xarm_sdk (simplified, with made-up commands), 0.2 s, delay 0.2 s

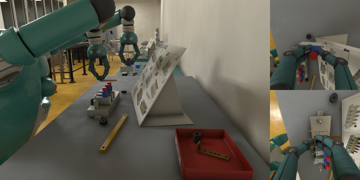R 370 124 118, 8 -2 -100, 95 -30 8, 2, tips 0 -11 147, 12 9 147, -12 8 147. L 525 201 169, 1 0 -100, 95 -30 1, 13, tips 0 15 145, 12 -15 147, -12 -15 146. Base. Camera 321 -855 317, 21 94 -27, 98 -22 -2
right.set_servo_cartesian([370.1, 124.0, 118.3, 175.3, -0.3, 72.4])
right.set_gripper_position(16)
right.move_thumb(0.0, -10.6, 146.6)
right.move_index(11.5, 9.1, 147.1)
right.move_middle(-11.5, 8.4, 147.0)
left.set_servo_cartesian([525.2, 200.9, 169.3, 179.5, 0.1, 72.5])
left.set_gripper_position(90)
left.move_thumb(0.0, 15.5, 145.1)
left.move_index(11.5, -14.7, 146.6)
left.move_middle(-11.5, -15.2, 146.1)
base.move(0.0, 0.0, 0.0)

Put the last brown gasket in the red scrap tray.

right.set_servo_cartesian([369.3, 124.4, 128.2, 175.4, -0.2, 72.4])
right.set_gripper_position(2)
right.move_thumb(0.0, -5.1, 144.6)
right.move_index(11.5, 5.1, 146.0)
right.move_middle(-11.5, 6.2, 146.6)
left.set_servo_cartesian([525.1, 200.9, 169.8, 179.5, 0.1, 72.5])
left.set_gripper_position(0)
left.move_thumb(0.0, 3.8, 139.9)
left.move_index(11.5, -3.8, 142.6)
left.move_middle(-11.5, -4.5, 141.7)
